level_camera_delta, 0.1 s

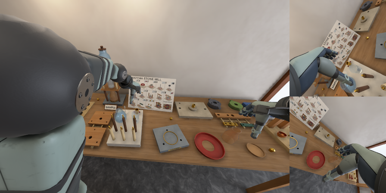R 354 275 209, 0 100 0, 39 0 92, 81, tips 13 -10 103, 18 89 104, 3 90 105, -11 90 102. L -53 325 425, 0 100 0, -39 0 -92, 81, tips 13 10 103, 18 -89 104, 3 -89 105, -11 -90 102. Base. Head 23 37. Camera 656, 0 60 80, 100 0 0

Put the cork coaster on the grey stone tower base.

R499499500500500500500 L499500500500500500500 B526463533
